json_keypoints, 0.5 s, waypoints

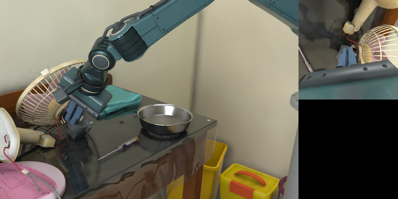R 647 38 71, 37 -44 -82, 81 -28 51, 5. Camera 537 856 426, -8 -93 -35, -100 7 4
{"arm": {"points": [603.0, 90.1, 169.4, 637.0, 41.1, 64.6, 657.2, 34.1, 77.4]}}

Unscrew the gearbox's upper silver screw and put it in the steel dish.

{"arm": {"points": [604.9, 87.7, 171.4, 643.0, 43.8, 65.6, 656.2, 26.1, 81.1]}}
